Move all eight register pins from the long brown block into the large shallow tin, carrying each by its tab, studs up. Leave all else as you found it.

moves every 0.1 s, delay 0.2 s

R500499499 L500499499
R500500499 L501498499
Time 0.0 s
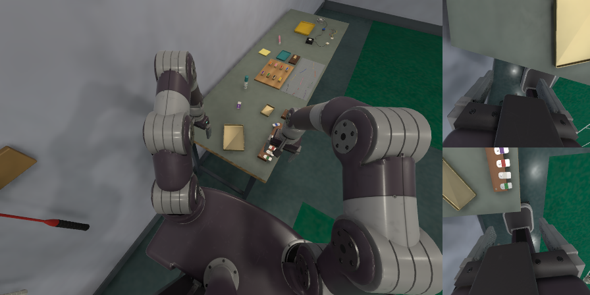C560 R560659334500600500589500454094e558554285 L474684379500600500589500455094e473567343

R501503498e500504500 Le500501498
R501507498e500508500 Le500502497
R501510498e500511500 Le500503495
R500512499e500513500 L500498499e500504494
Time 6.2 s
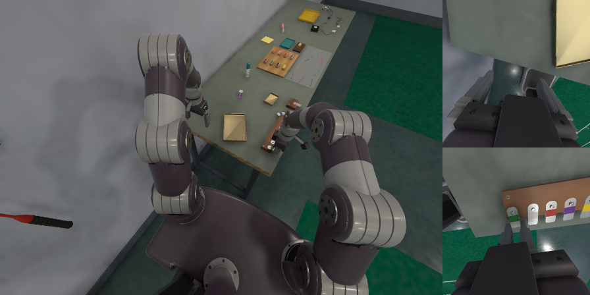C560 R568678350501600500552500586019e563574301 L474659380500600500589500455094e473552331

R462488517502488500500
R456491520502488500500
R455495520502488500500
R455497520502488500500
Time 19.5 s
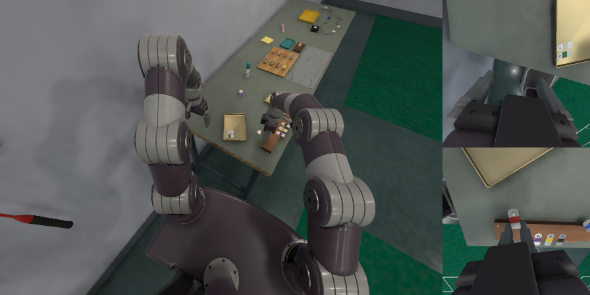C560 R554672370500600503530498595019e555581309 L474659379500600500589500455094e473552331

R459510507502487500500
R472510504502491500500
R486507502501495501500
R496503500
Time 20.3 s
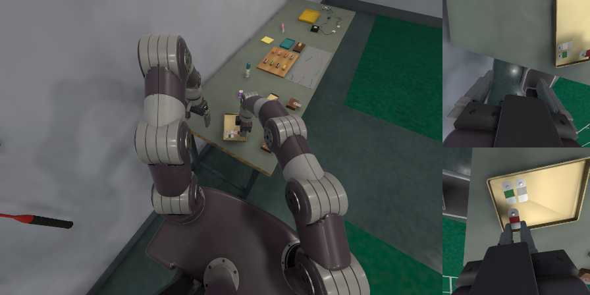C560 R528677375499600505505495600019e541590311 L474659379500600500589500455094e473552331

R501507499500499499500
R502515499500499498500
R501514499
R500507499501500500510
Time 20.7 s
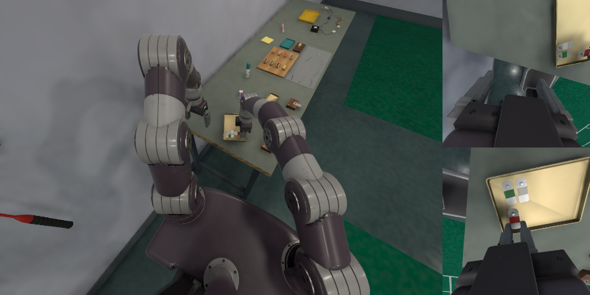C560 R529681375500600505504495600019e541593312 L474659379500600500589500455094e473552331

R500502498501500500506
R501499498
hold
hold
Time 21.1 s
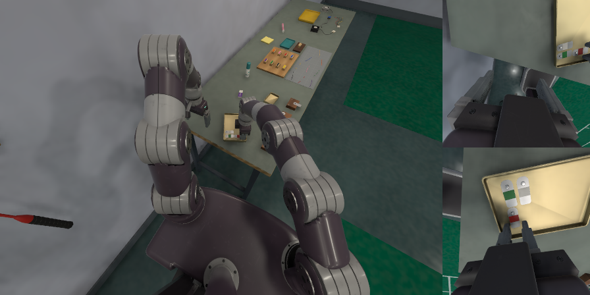C560 R529683375500600505504495600025e541594312 L474659379500600500589500455094e473552331

hold
R500490499
R503481499
R515479498500504500500
R528481498499509501500
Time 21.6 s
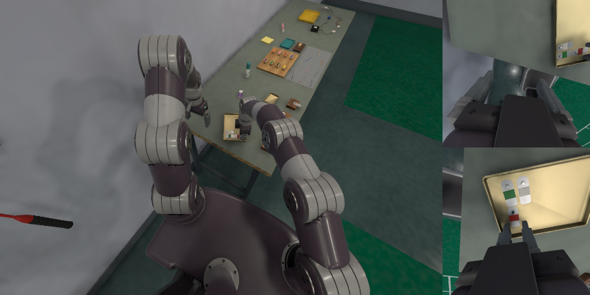C560 R529682375500600505504495600025e541593312 L474659379500600500589500455094e473552330

R539485497499511501500
R546489497499512500500
R548494497499512500500
R548497497499512500500
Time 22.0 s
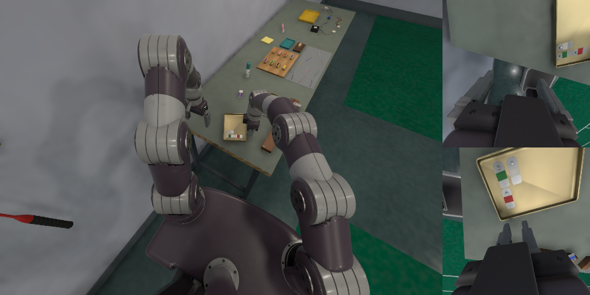C560 R542673374500600505516495599025e550584311 L474659379500600500589500455094e473552331

R548499497499512500500
R548500496499512500500
R549503496500512500500
R547506496500512500500
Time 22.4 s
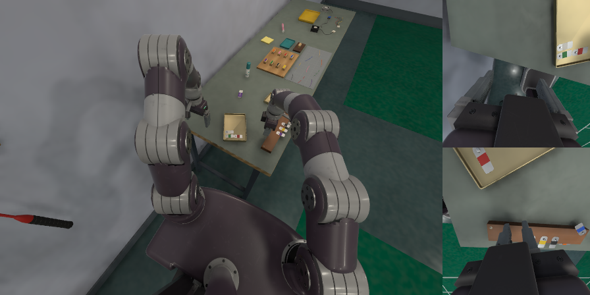C560 R563673374500600503534497594025e561584311 L474659379500600500589500455094e473552331

R537507497499510500500
R526506498499507499500
R513504498500504499500
R504502498
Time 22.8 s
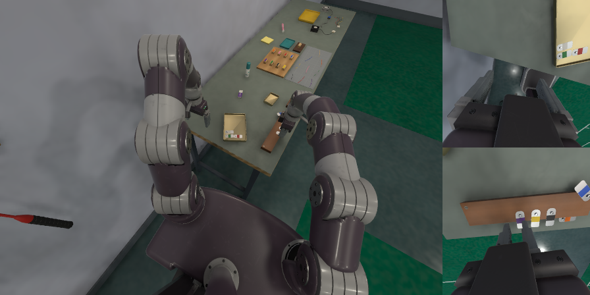C560 R580675373500600502549498587025e570588311 L473659379500600500589500455094e472552331

R500500499
hold
hold
hold
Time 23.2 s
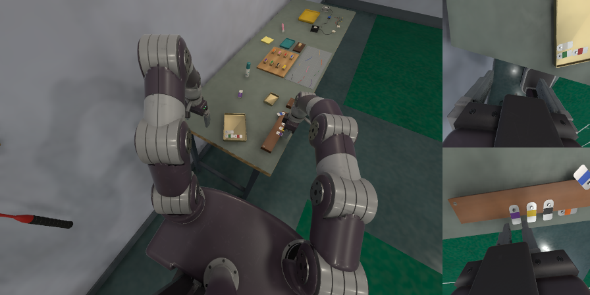C560 R582676373500600502551498586025e570588311 L474659379500600500589500455094e473552331

R500503499
R499507500
R500509500
R500507499
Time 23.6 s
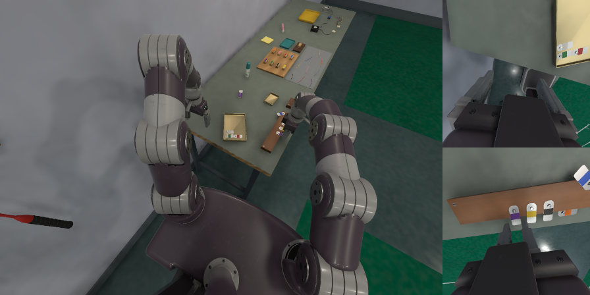C560 R582678373501600502551498586025e570589311 L474659379500600500589500455094e472552331

R500505498
hold
hold
R501498499500500500490
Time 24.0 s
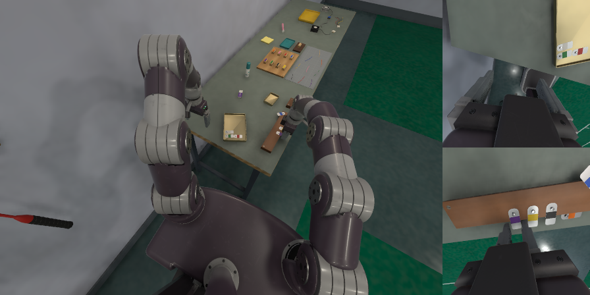C560 R582681373501600502551498586025e570591312 L474659379500600500589500455094e472552331

hold
hold
hold
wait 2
R500492499
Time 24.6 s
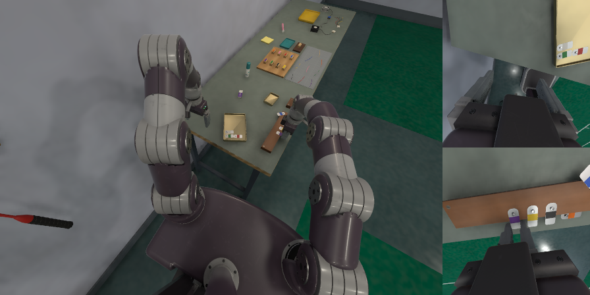C560 R582680373501600502551498586019e570592312 L474659379500600500589500455094e472552331

R498484499501499500500
R486482502502496500500
R471484506503493499500
R460487508504491499500
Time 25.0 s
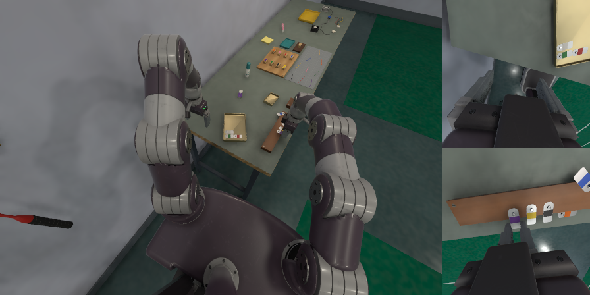C560 R580676374501600504548497587019e569587311 L473659379500600500589500455094e472552331

R454490510504490499500
R452493511504490499500
R452496510505490499500
R452498510505490498500
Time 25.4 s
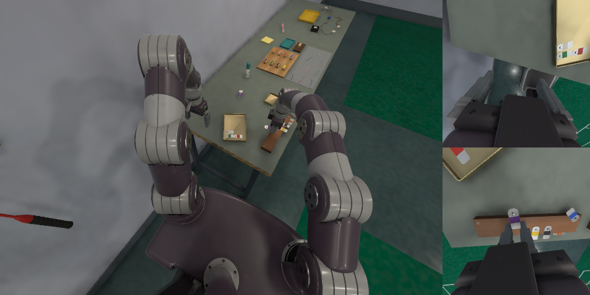C560 R563671378502600509537491592019e561584311 L474659379500600500589500455094e473552331

R452499510505490498500
R452500510505490498500
R452501511505490498500
R452505510504490498500
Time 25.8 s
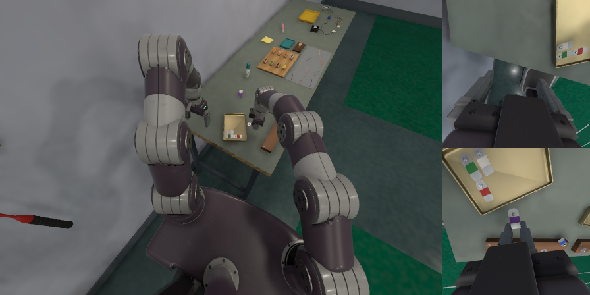C560 R542671383504599516523484596019e549586311 L474659379500600500589500455094e473552331

R454508509504490498500
R463509508504492498500
R475508505504494499500
R488505502
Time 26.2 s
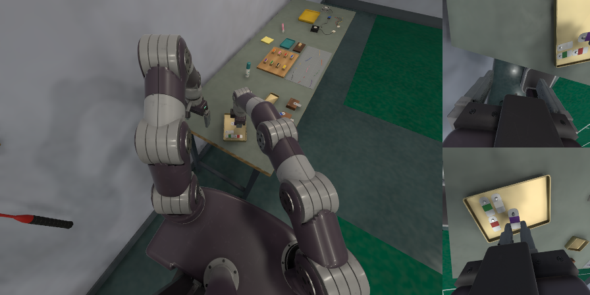C560 R522674387505598521507478597019e537594312 L474659379500600500589500455094e473552331

R497502500
hold
hold
hold
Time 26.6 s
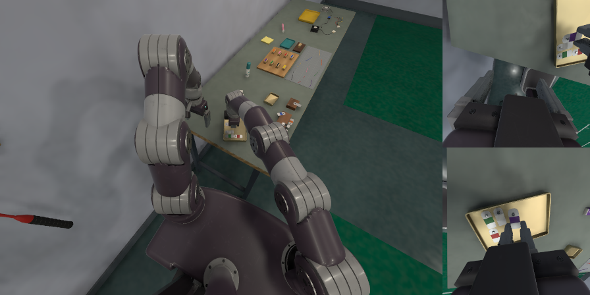C560 R517676389505597524504476597019e534598312 L474659379500600500589500455094e473552331

R500507499499499503500
R500515499498499505500
R500514499499500504500
R500508498500500502510
R500502498501500501506
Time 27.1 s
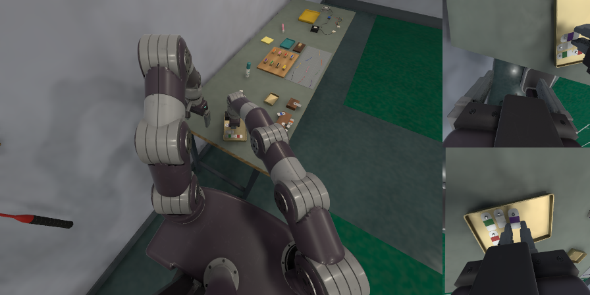C560 R517679389501597523504477597019e535602313 L474659379500600500589500455094e473552331

hold
R501499498500500500500
hold
R501499499
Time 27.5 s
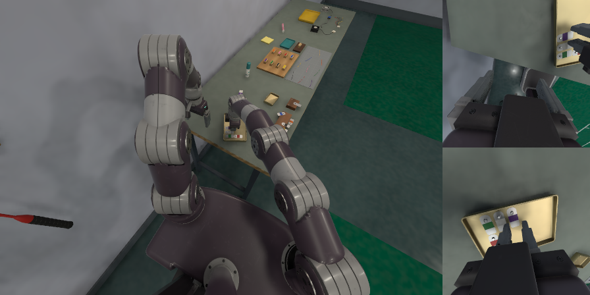C560 R517682389499597523504477597025e535602313 L474659379500600500589500455094e473552331

hold
hold
R500489499
R503480498500501500500
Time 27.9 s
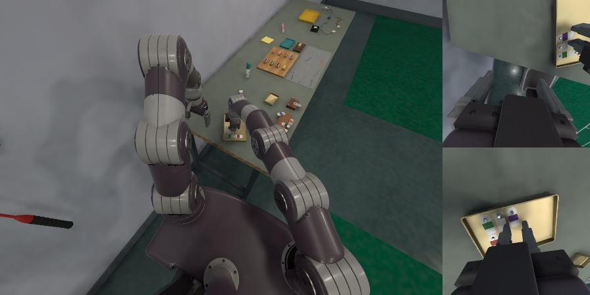C560 R517682389499597523504477597025e535603313 L474659379500600500589500455094e473552331

R516480496499505501500
R531484495498508501500
R543487493497510501500
R550488492497512502500
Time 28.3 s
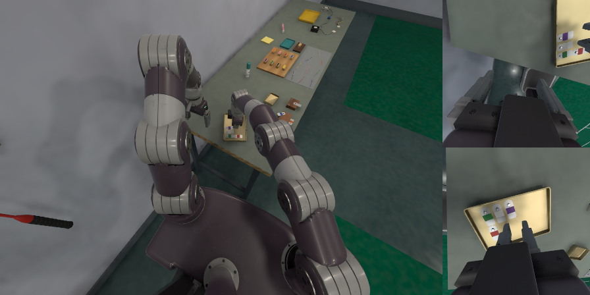C560 R524675388500598521511479597025e539595313 L474659379500600500589500455094e473552331

R552492492497512502500
R553496492497512501500
R553498492497512501500
R553499492497512501500
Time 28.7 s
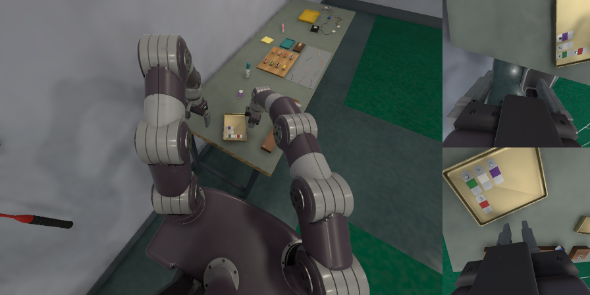C560 R546672385500598517528483594025e550588312 L474659379500600500589500455094e473552331

R553500492497512501500
R552502492498511500500
R553504491498511500500
R551506491498512500500
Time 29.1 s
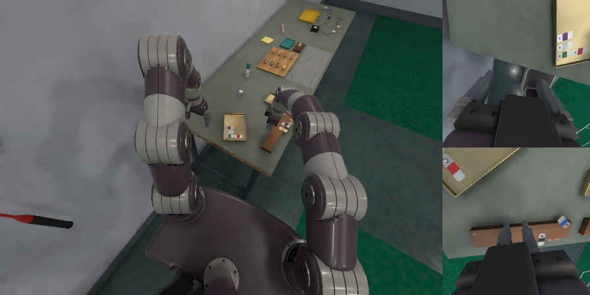C560 R565672383501599514543487589025e559587312 L474659379500600500589500455094e473552331

R540506493498510500500
R527505495498507500500
R514503497499504500500
R505501499
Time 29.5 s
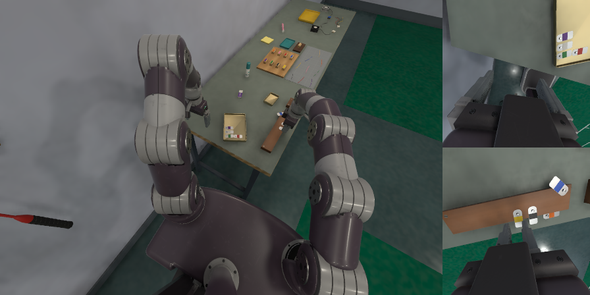C560 R584675380502599510556490582025e570590312 L473659379500600500589500455094e472552331

hold
hold
hold
hold
R500504499
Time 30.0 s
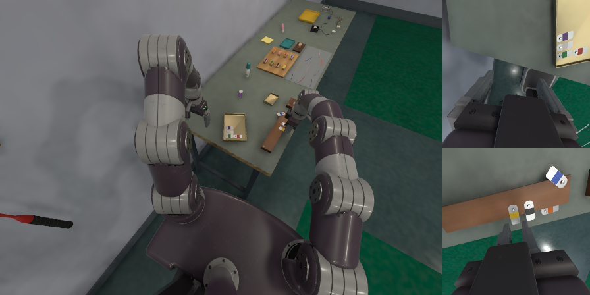C560 R587675380502599510558491581025e572592312 L474659379500600500589500455094e472552331

R500508499
R500511499
R500511499
hold
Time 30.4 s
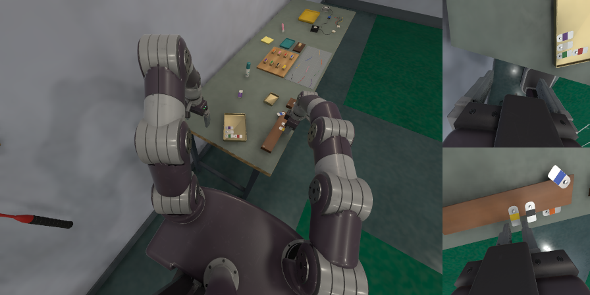C560 R587678380502600510558491581025e572593312 L474659379500600500589500455094e472552331

R501501499
hold
R500499499500499500490
hold
hold
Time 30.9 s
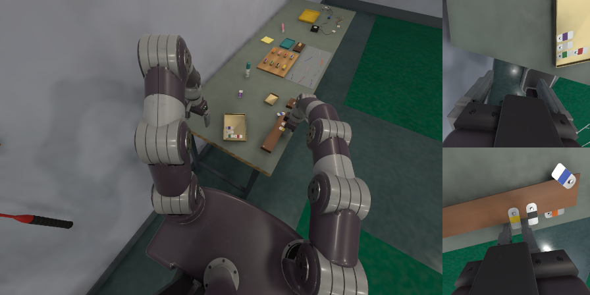C560 R587681380502599510558491581025e572595313 L473659379500600500589500455094e472552331

hold
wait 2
R501490499
R498481499
R485480499500495499500
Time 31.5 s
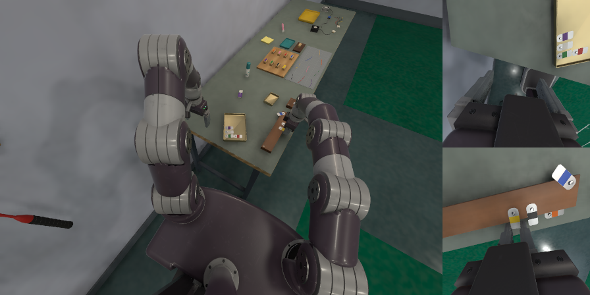C560 R587681380502600510557491582019e572596313 L473659379500600500589500455094e472552331

R470485499500490499500
R457489499500488499500
R450491500500487499500
R448494500500486499500
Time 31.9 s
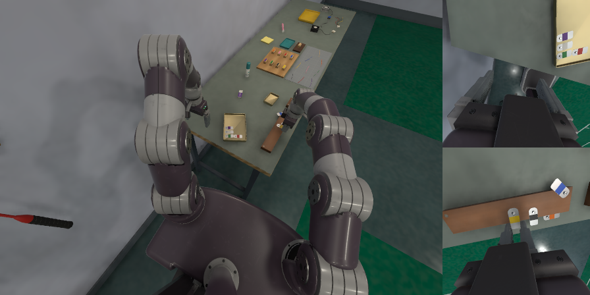C560 R578673380503599510549490587019e566588312 L473659379500600500589500455094e472552331

R448498500500486499500
R449499500501487499500
R448501500501487499500
R448505499500487499500
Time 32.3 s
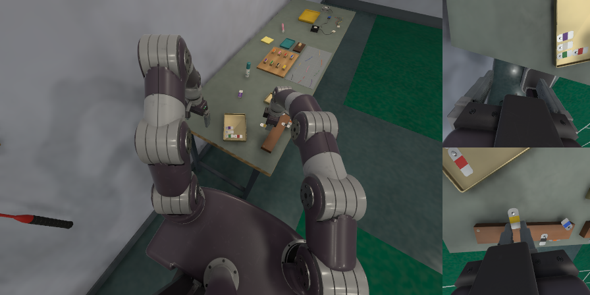C560 R558672381503599511533489594019e557586312 L474659379500600500589500455094e473552331

R450508499500487499500
R461509500501488499500
R473509500501491500500
R486506499
